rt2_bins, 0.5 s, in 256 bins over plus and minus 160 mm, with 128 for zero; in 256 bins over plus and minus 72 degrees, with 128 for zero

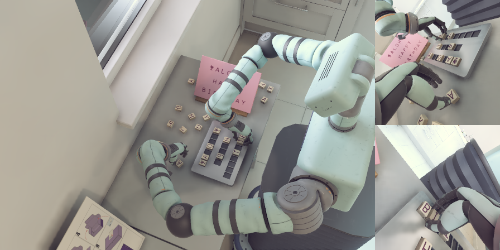R 295 -81 28, -1 12 -99, -100 -1 1, 21, tips 13 21 104, 18 55 105, 4 55 105. L 476 87 57, 0 0 -100, 37 93 0, 32, tips 13 -17 104, 17 -62 106, 3 -61 105. Base. Camera 134 608 1403, 24 -43 -87, -92 -39 -6

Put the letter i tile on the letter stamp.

0 128 128 128 128 128 128 162 128 123 128 128 133 128 128 133 128 128 128 128 128 128 128 154 128 128 128 128 128 128 128 128 128 128 128 128
